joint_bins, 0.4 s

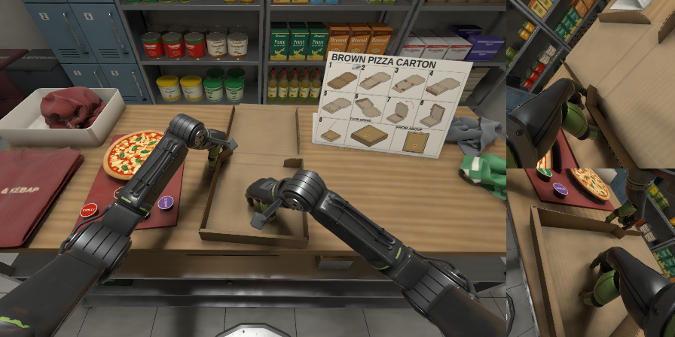R joints 31 23 -49 111 29 -76 17, 433 -19 17, 0 0 -100, 76 65 1, 36, tips 15 11 124, 15 80 125, 6 44 74, -10 40 66, -21 39 60. L joints 44 14 -34 78 25 -72 11, 613 107 37, 2 3 -100, -94 33 -1, 46, tips 15 -6 124, 14 -89 125, 6 -44 74, -10 -41 66, -22 -39 59. Torso joints 430. Base. Head 0 49. Camera 99 0 577, 66 0 -75, 0 -100 0

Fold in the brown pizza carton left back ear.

128 128 128 128 128 128 128 55 128 129 128 128 128 128 128 128 128 128 128 128 128 128 128 132 136 122 125 166 137 69 121 127 128 129 129 128 128 128 128 128 128 128 128 128 128 128 128 128 128 128 128 128
